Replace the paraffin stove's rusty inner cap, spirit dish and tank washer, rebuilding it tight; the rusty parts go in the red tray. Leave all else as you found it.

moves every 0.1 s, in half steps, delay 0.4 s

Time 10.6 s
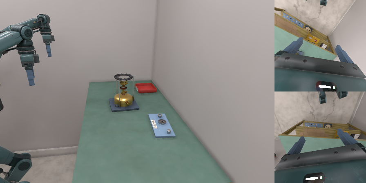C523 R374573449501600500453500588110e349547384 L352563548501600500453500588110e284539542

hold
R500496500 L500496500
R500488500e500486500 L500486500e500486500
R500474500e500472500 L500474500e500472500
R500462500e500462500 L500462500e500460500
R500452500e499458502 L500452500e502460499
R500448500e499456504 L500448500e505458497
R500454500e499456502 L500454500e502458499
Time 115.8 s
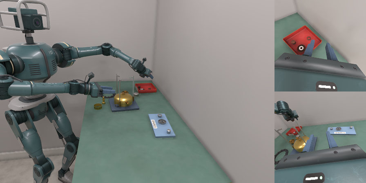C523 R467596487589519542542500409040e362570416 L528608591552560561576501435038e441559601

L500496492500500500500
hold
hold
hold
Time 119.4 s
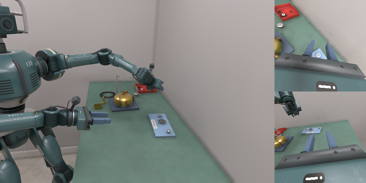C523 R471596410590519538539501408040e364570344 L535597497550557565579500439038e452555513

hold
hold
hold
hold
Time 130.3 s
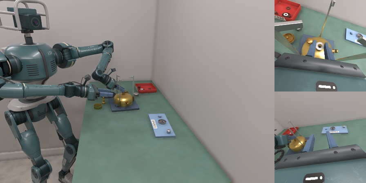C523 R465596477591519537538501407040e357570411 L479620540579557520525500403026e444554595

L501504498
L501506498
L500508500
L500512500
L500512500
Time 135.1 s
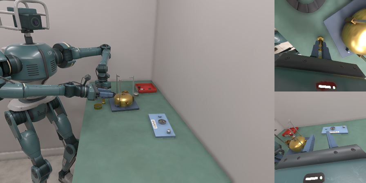C523 R465596477591519537538501407040e357570411 L441637542500600500586500449011e435563615

L530444490500486500500
L547426486500474500500
L566410481500454500500
L576406480500440500500
L585414484500436500500
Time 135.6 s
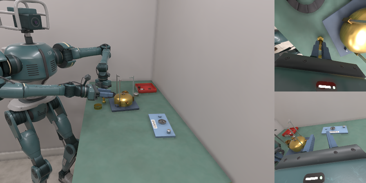C523 R465596477591519537538500407040e357570411 L443634542500600500587500450010e435563615

L590432492500440500500e514470466
L588462504501454498500e509476474
L580492512501470498500e507492483
L554516513501484498500
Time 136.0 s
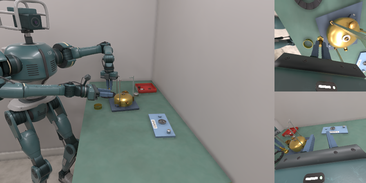C523 R465596477591519537538500407040e357570411 L455616538500600500598500479010e437558611

L529528508500494500500
L510520503
hold
L500502500
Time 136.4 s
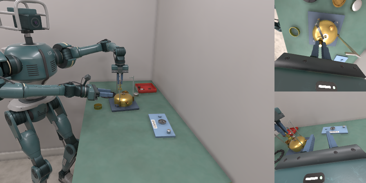C523 R465596477591519537538501407040e357570411 L474607539500600500599500514010e439553605

hold
hold
hold
hold
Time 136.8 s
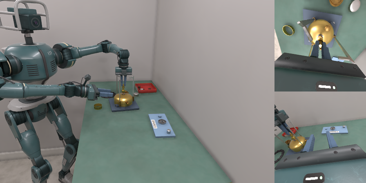C523 R465596477591519537538501407040e357570411 L477611540500600500599500517010e440555605

L500502500
L500506500
L500510500
L500510500
L498510499
hold
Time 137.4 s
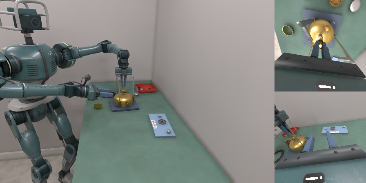C523 R465596477591519537538501407040e357570411 L478611540500600500599500516010e440555605

hold
L499502498500548500500
L498502499500598500500
L498502499500622500500
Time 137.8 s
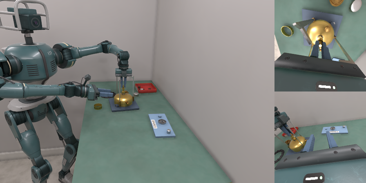C523 R465596477591519537538501407040e357570411 L478613540500600500599500516010e440555605

L498502499500624500500e499502502
L498502499500624500500
L498502499500624500500
L498502499500624500500
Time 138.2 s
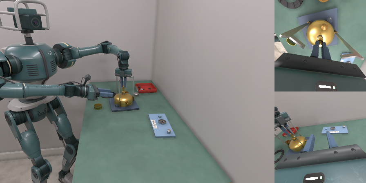C523 R465596477591519537538500407040e357570411 L478613540500600500596500473010e440556605

L498502499500624500500e500500500
L498502499500624500500
L498502499500624500500
L498502499500624500500
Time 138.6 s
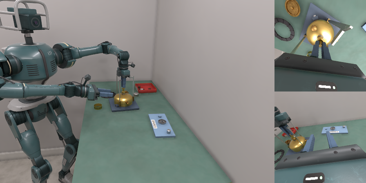C523 R465596477591519537538500407040e357570411 L478613540500600500539500408010e440557605

L498502499500624500500e500500500
L498502499500624500500
L498502499500624500500
L498502499500624500500
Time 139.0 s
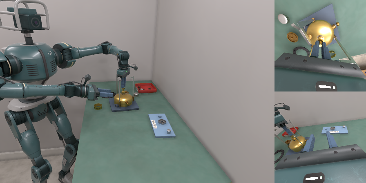C523 R465596477591519537538501407040e357570411 L478613540500600500453500412010e440557605

L498502499500624500500e500500500
L498502499500624500500
L498502499500624500500
L498502499500624500500
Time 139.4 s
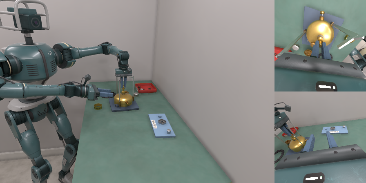C523 R465596477591519537538501407040e357570411 L478613540501600500402500482010e440558605

L498502499500624500500
L498502499500624500500e501496498
L500502500500624500500
L500502500500624500500
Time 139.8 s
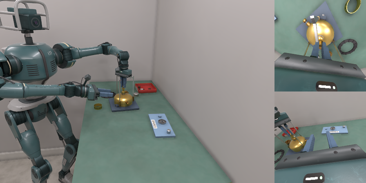C523 R465596477591519537538501407040e357570411 L478614540500600500424500565010e440559605

L500502500500622500500
L500502500500622500500
L498502499500616500500
L498502499500574500500e501496498
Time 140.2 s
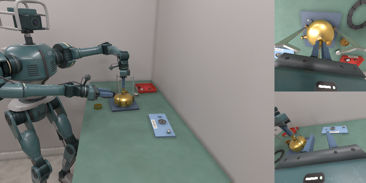C523 R465596477591519537538500407040e357570411 L478614540500600500504500600010e440559605

L498502499500528500500
hold
hold
L500500500500500500500
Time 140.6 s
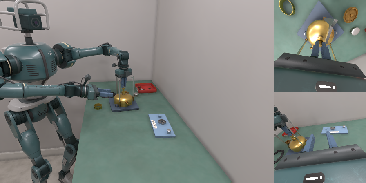C523 R465596477591519537538501407040e357570411 L478614540500600500577500564010e440560605

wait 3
L500500500500450500510
L499502498500400500507
L499502498500380500500
L500500500500378500500e501494498
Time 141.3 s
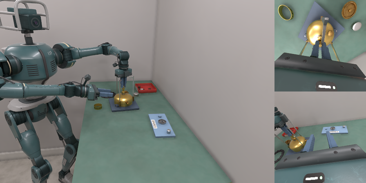C523 R465596477591519537538501407040e357570411 L478614540500600500580500560010e440559605

L500498500500376500500
L500496500500378500500
L500498500500378500500
L502500501500378500500e501496498
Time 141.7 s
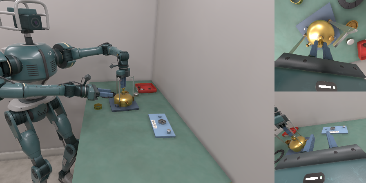C523 R465596477591519537538501407040e357570411 L477614540500600500536500593017e440560605

L500500500500378500500
L500500500500376500500
L500500500500378500500e497494503
L500500500500378500500
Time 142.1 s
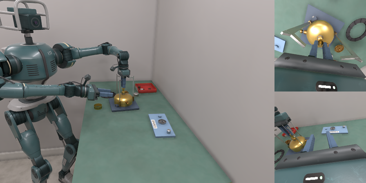C523 R465596477591519537538500407040e357570411 L477613540500600500449500586017e440559605

L500498500500378500500
L500500500500376500500
L500500500500378500500
L500500500500378500500e501494498
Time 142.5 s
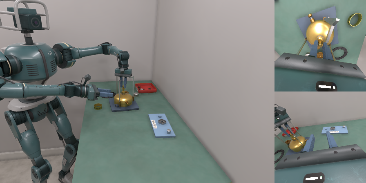C523 R465596477591519537538501407040e357570411 L477614540500600500401500514017e440558605

L500500500500378500500
L501500498500378500500
L500500500500378500500
L500500500500378500500e498490501
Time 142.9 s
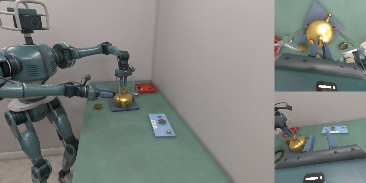C523 R465596477591519537538501407040e357570411 L477613540500600500427500432017e440558605

L500500500500378500500
L500500500500376500500
L500500500500376500500
L500500500500394500483
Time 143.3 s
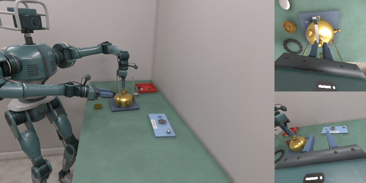C523 R465596477591519537538500407040e357570411 L478613540500600500507500400017e440557605

L500500500500478500500
L500500500502566501500e501496496
L500500500502612501500
L500500500500622500500
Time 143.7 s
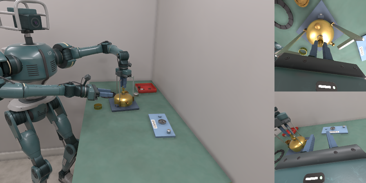C523 R465596477591519537538501407040e357570411 L477613540501600500582499443017e440556605

L500500500500622500500
L500500500500622500500
L501500498500622500500e500498500
L501500498500622500500
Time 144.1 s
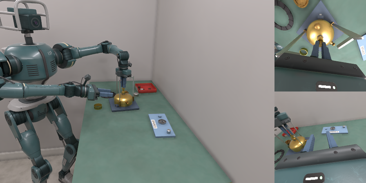C523 R465596477591519537538501407040e357570411 L477613540500600500566500424010e440556605

L501500498500622500500
L501500498500622500500
L501500498500622500500
L501500498500622500500e501498498
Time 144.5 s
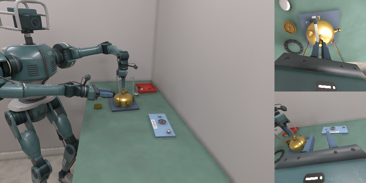C523 R465596477591519537538500407040e357570411 L477613540500600500482500402010e440557605

L499500498500622500500
L499500498500622500500
L499500498500624500500
L499500498500624500500
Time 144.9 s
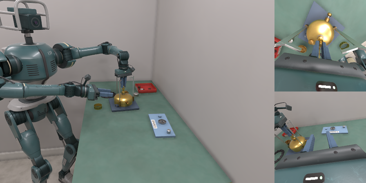C523 R465596477591519537538500407040e357570411 L477613540500600500412500452010e440558605

L499500498500622500500e501498498
L497500497500624500500
L497500497500624500500
L497500497500624500500
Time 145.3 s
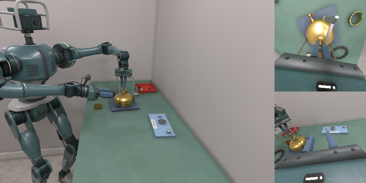C523 R465596477591519537538501407040e357570411 L478613540500600500408500538010e440559605

L497500497500624500500e501496498
L496500499500622500500
L496500499500624500500
L496500499502616501500
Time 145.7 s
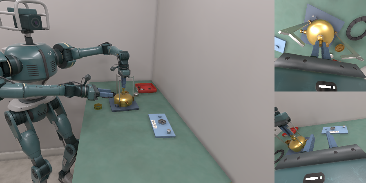C523 R465596477591519537538501407040e357570411 L478614540500600500471500596010e440559605

L498500499502572501500
L498500499500528500500
hold
hold
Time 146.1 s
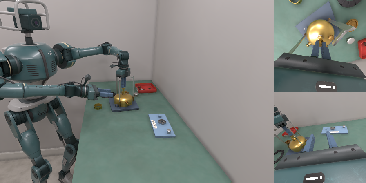C523 R465596477591519537538501407040e357570411 L478614540501600500557500582010e440559605

L498500499500450500510
L498500499500402500508
L500500500500378500500e501496498
L500500500499378502500
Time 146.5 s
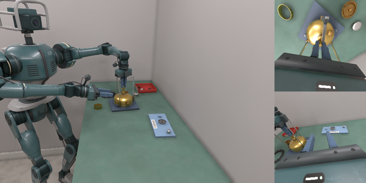C523 R465596477591519537538501407040e357570411 L478614540501600500580500559010e440560605

L500500500500378500500
L499500502500378500500e500496500
L500500500500376500500
L500500500500378500500
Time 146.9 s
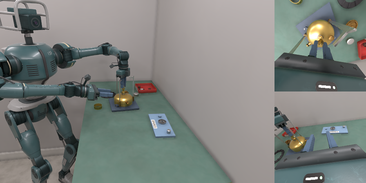C523 R465596477591519537538501407040e357570411 L477614540500600500536500593018e440560605

L500502500500378500500e498492501
L500500500500376500500
L500498500500376500500
L500500500500378500500
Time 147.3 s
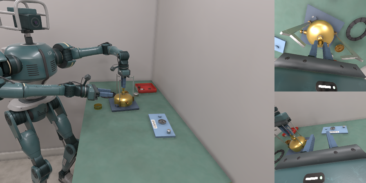C523 R465596477591519537538500407040e357570411 L477613540500600500450500587018e440559605

L500500500500378500500
L500500500500376500500
L500500500500378500500e501494498
L500500500500378500500
